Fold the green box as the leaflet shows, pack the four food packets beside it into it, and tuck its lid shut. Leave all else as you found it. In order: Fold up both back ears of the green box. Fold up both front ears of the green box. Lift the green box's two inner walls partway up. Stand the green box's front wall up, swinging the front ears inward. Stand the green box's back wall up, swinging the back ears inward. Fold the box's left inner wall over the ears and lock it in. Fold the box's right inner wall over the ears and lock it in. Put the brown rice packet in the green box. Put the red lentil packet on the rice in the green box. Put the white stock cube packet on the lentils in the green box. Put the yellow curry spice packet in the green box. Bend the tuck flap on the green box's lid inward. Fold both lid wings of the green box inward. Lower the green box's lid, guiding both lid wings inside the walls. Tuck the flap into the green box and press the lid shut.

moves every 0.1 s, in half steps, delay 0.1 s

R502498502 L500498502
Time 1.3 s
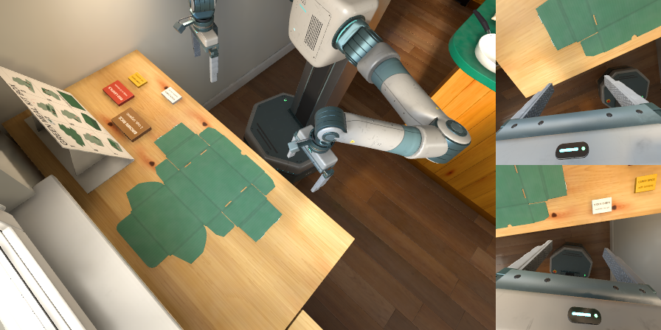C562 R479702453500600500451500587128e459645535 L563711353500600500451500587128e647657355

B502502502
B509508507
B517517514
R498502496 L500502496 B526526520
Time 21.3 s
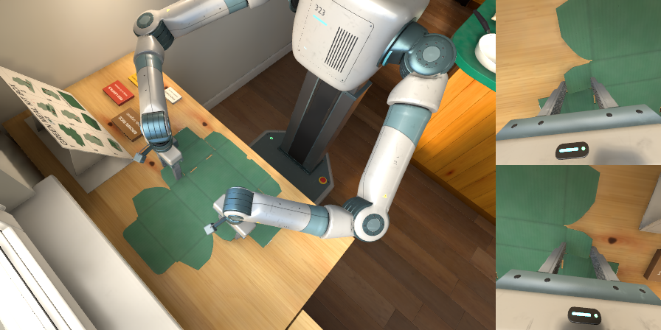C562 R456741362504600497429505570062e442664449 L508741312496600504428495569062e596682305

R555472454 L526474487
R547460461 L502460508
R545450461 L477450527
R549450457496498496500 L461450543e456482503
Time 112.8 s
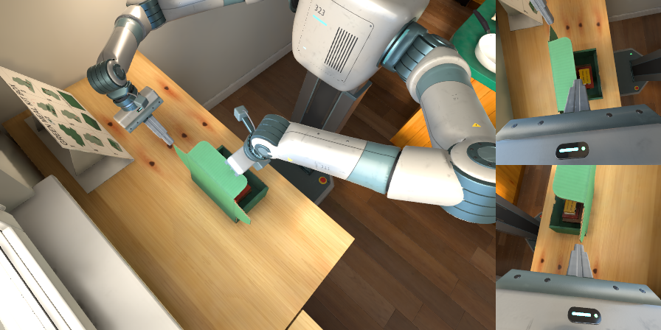C562 R457702371546588487434523428000e436655464 L507688345476594525571500570000e594593293

L498546496
L520524515e496506500
L549502533e516486498
L576488510504500498500e554488488
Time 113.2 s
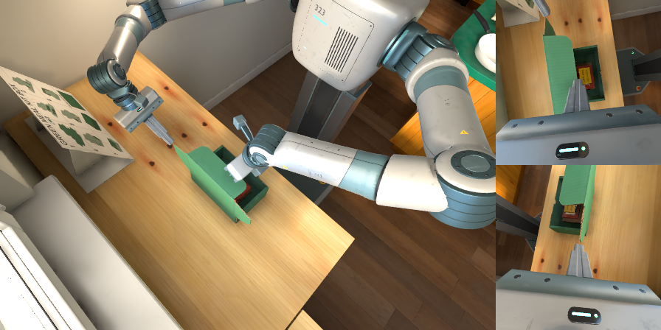C562 R457703371546588487434524428000e436655464 L507694345476594525571500570000e593596292

L591482467508500496500
L596484427512502492500
L595486405514502492500
L583492394516502492500e617544475
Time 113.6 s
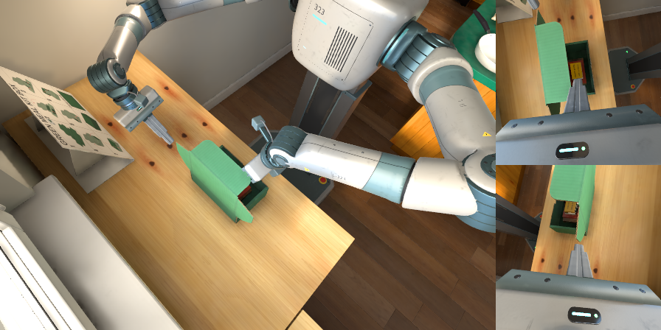C562 R457702371546588486434523428000e436655464 L519692342477593528571497570000e605595289

L567500390514502492500e595542483
L551510383514502492500e566544488
L533520383514502492500
L507534388514502492500
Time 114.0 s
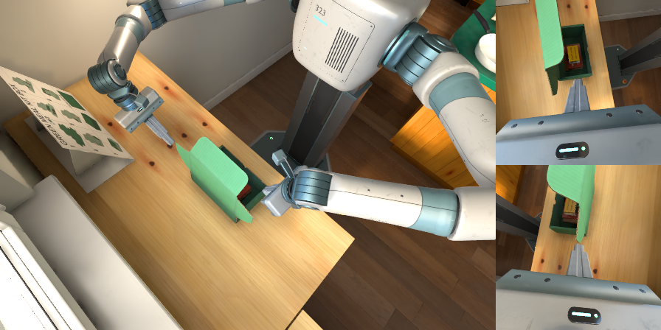C562 R457702371546588487434523428000e436655464 L531692324481591536572488569000e623602286

L479544399514502492500
L452548429512502494500
L441546458510502494500e414542501
L452532483e432526504
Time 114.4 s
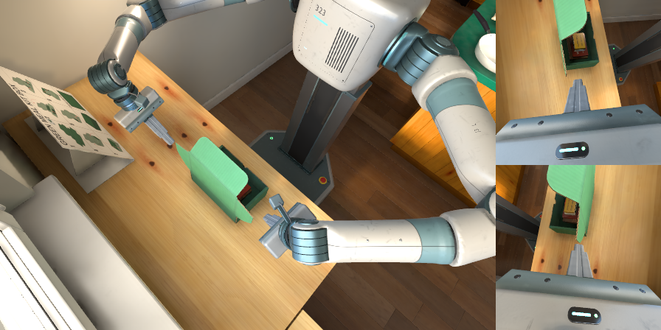C562 R457703371546588487434523428000e436655464 L530698307485588544572479566000e621612284

L472516495e458516503
Le482508501
hold
hold
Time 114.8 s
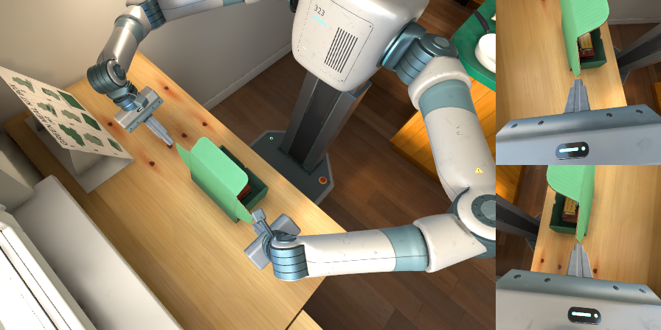C562 R457702371546588487434524428000e436655464 L523702305487587547572476565000e613615285

hold
hold
hold
L500496504
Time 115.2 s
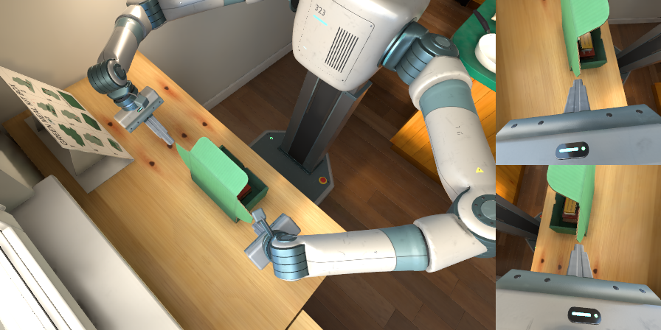C562 R457703371546588487434524428000e436655464 L523702305487588546572476565000e613615285

hold
hold
hold
R516498500 L497500520
R532496501500500498500 L497500536
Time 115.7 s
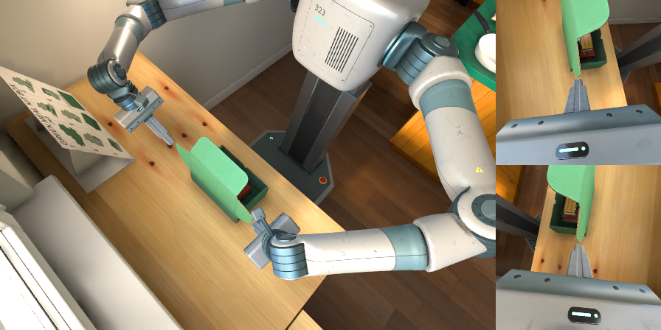C562 R457703371546588487434524428000e436655464 L523702305487588546572476565000e612615285

R544496513 L509500548
R549496527 L525498551
R561498532 L532498561500500502500e524490499
R573498528e501506522 L528498573e518488501
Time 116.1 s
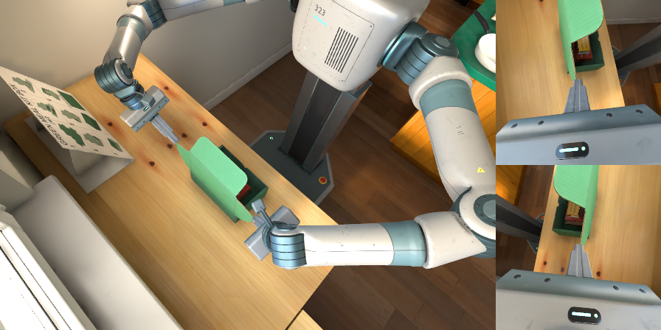C562 R463702373546588487434524429000e436656467 L525702311487588546572476566000e615614285

R586498513 L514498584e496486502
R592498493 L493498592
R589498465 L465498589
R578500448 L450500577
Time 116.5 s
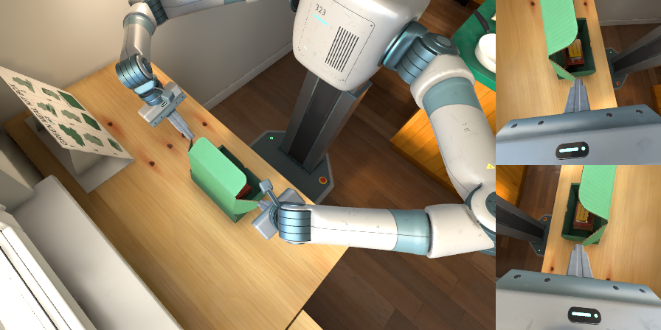C562 R474702376546588487434524429000e436657468 L527702323487588546572477566000e615611285

R537500475 L475500537
R492500514 L514500490e512502498
R447498542 L544498445
R421498544 L544498421
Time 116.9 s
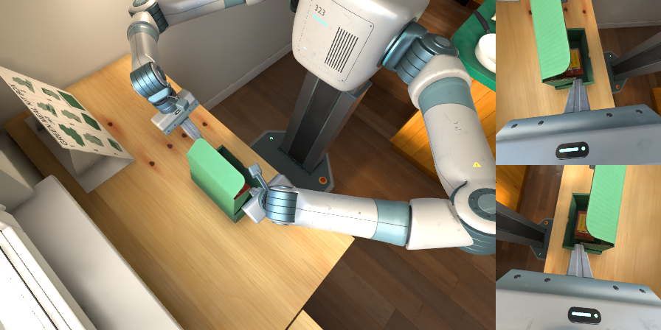C562 R481702371547587487435524428000e437659463 L522703330487588546572476565000e610611285

R408502513 L513502410
R407508479500500500529 L479508407500500500529e480526499
R407512451 L453512407e452528503
R414514445500498502540 L446514414500500500540e436522506
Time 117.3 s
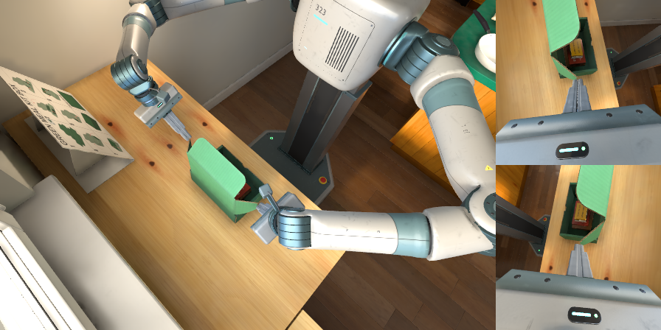C562 R466703374547587487435524428013e436657466 L525703315486587546572476565029e613615285

R439508460500500502530 L460508441500500500529e452516507
R469502481 L481504469e470510505
Re500494488 Le486508502
R504496500 L500496502
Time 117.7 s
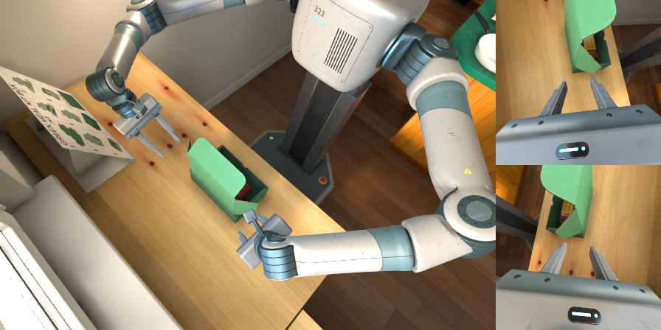C562 R456705367547587487435525428058e436657460 L519705305487587547572476565058e608616285

R520498495 L495498520
R538500489 L491502538
R554500488498496500500 L488500556498502502500
R564498490496492502500 L488496566498506504500
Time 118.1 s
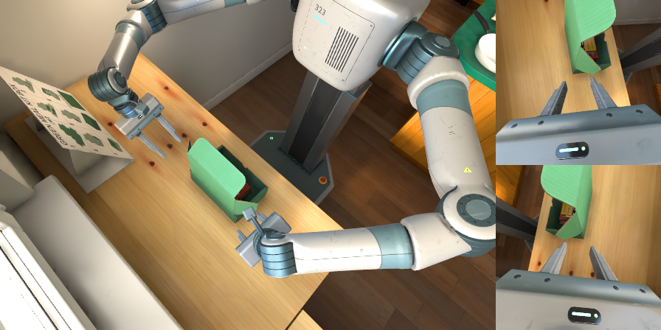C562 R460705366547587487435524428058e437656459 L518705308487587547572476565058e607616285

R570496484494488502500 L484494570498512506500e476494505
R571496478492486504500 L478494569498514508500e468492507
R561498478488488508500 L478496559494512512500e478490505
R547500483484492512495 L485500548488508516494
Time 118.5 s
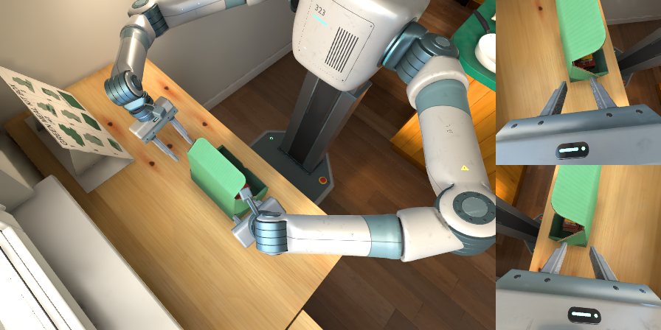C562 R469704364546588487438521424058e437658457 L515704318486588546576479562058e605615286

R538500491482494515500 L491502538483506520500
R534500495479494517494 L495500534481506521495
R530504503473496523500 L503504530477504525500
R526512513469498529500 L513512526471502529500
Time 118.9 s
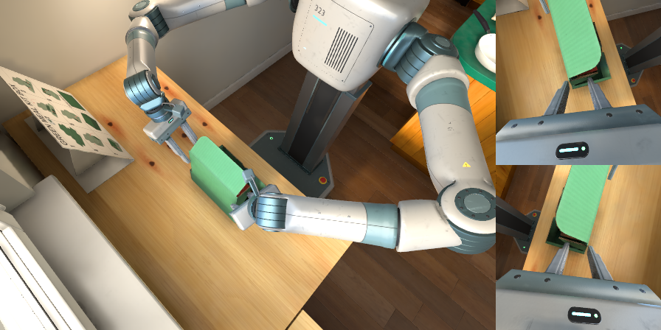C562 R476705361540590481441509420047e438659458 L513705324480590539580492560047e605612286

R525518521467500531500 L519516525469500533500
R525520525467500531497 L525518525469500533497
R525522525469500529500 L525520527471502531500
R523526523471500529500 L523524527471502529500e536544489
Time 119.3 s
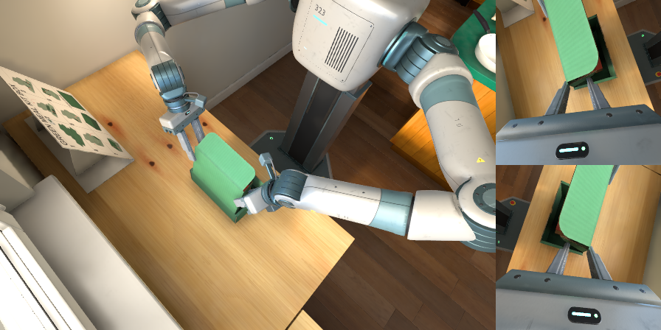C562 R480708364523590463442482420044e438663470 L516708328463590522579518558044e611607286

R519530521471500529500 L521530525471502529500e548598485
R519534519469500531500 L519534521469500533500
R518534517465500533500 L518538515467500535500
R516536514465500535500 L514540512465500537500
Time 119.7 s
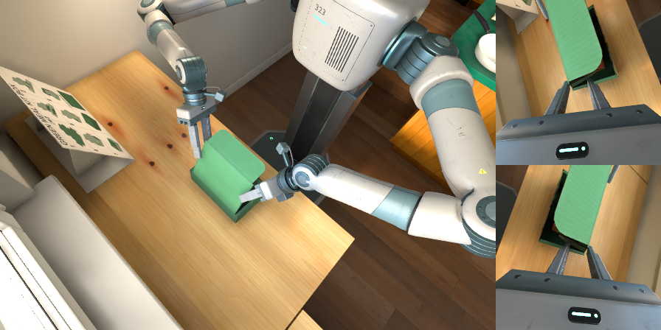C562 R482712367509586450447462424044e440667477 L519712331450586509576538553045e618618284

R510532512465500533497 L510538508467498533497
R500518510475500523500 L506526506477498525500
R490502514490500512511
R485488530510504498500
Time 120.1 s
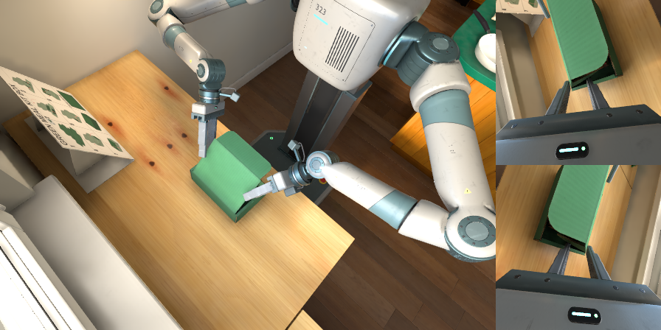C562 R484718369495576435456440433041e445676486 L521717333435576494566560544042e624637284

R487478544528508489503
R494468552540512485500
R501458550547512483510
R507448540549512481500
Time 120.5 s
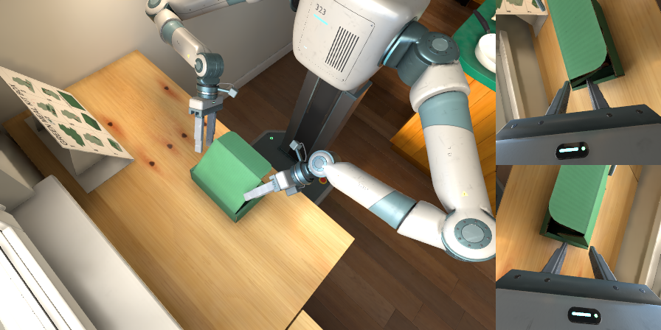C562 R482714376495584446450451428065e441669483 L521718333433574493564563543042e626640285

R511438528549512481509
R518434517549512481500
R524432509551512481510
R530438497551512481500e492444370
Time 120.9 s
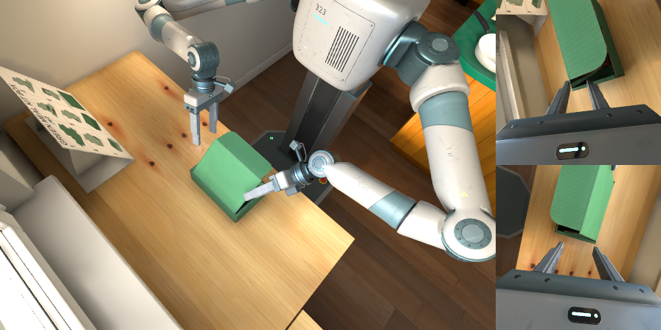C562 R483707380501594467442473423074e438662472 L521718333433574493564563543042e626640285

R538444487551512481509e498436366
R547460477549512483500e504424366
R551474467549512483506e510424372
R553488462547512483500e522434375
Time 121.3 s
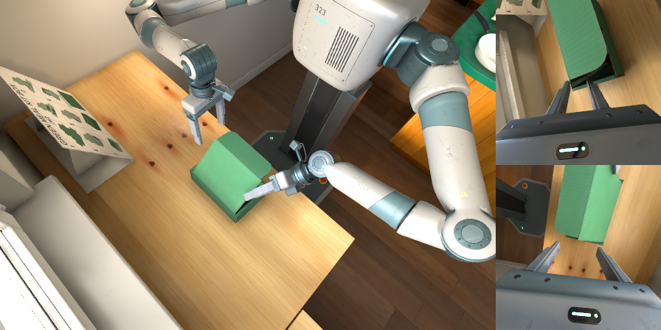C562 R489698378510599493436501424093e437652451 L521718333433574493564563543042e626640285

R549494463545512483500e525442389
R535498473530508489500e522462421
R518498487
hold
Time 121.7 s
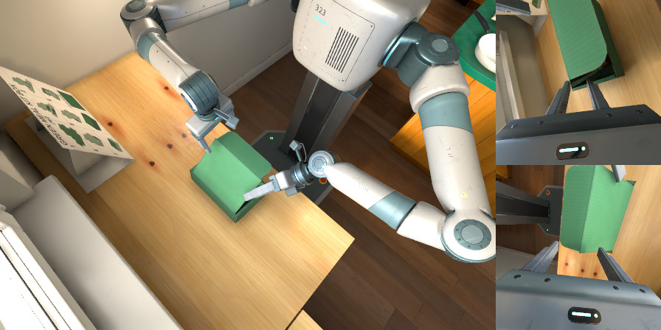C562 R496697372519597518432526431099e440642433 L521718333433574493564563543042e625640285

hold
hold
hold
hold
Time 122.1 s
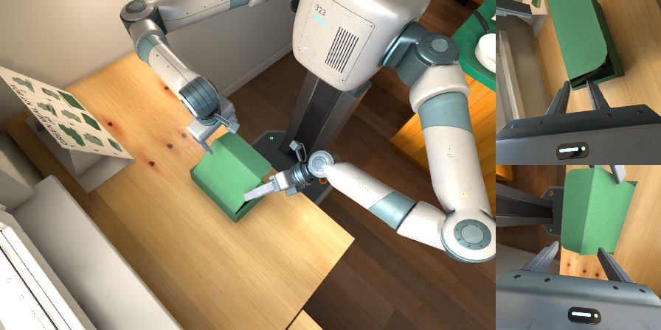C562 R497697371519596519432527432099e441641431 L521718333433574493564563543042e626640285

hold
R498498504
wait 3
R502504502502500498500
R502534500508500492500
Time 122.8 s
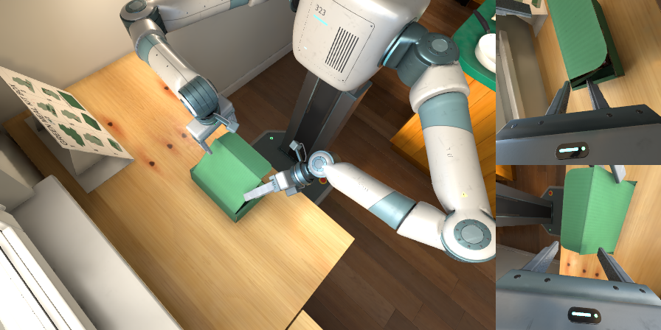C562 R497697372519596519432527432099e441641431 L521718333433574493564563543042e626640285

R502564500514498486497
R506568504506498494500
R508554508494500506500
R512536512481500517496
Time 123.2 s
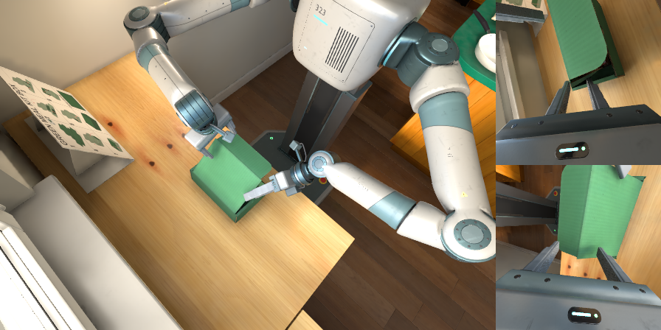C562 R497704371524594525434535433096e442647430 L521718333433574493564563543042e626640285

R512530514475500523492 L504502500
R510526510471500527500 L508504498
R506526506469500531496 L512506496498500500518
R502526502467500533500 L512516496
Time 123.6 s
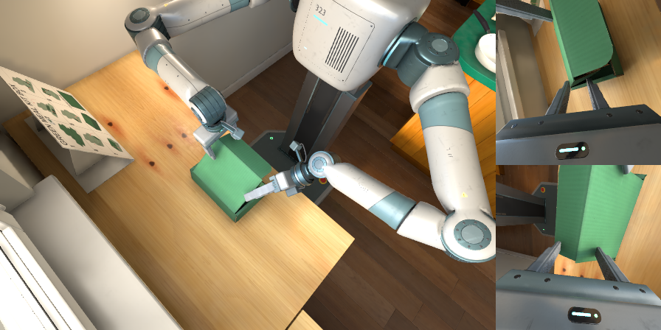C562 R499710373513598513431518430088e441649434 L521719333433574493565563543042e626640285

R496522498465500535491 L510524498500500500500
R494520496465500535500 L504522500
R490518494465500533490
R490518492467500531500
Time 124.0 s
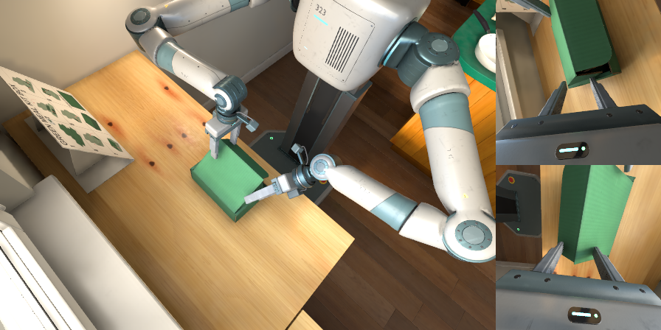C562 R498714373493600494430491429075e441650435 L523721332433574493565563543059e628642285

R490516492469500529490
R494516496475500525500
R500518500479500519497
R502524504483500518500
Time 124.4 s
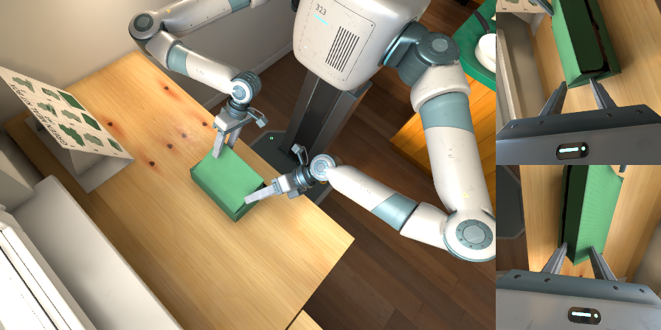C562 R497717372477595477433468433056e443654435 L523721332433574493564563543058e628642285

R506526506486500514500e510524494
R510524510500500500500e504512500
R516518516516498484513
R517516519527498475500
